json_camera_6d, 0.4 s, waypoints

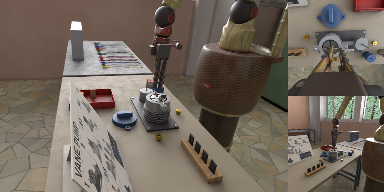R 57 -61 931, -9 90 43, -29 -44 85, 18. Base. Camera 515, 7 -90 -43
{"arm": {"position": [0.057, -0.061, 0.931], "rotation": [-0.954, 0.047, -0.295, -0.286, -0.436, 0.854], "gripper": 0.018}, "base": [0.000, 0.000, 0.000]}

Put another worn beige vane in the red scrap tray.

{"arm": {"position": [0.096, -0.017, 0.932], "rotation": [-0.954, 0.052, -0.294, -0.288, -0.430, 0.856], "gripper": 0.018}, "base": [0.000, -0.001, 0.000]}
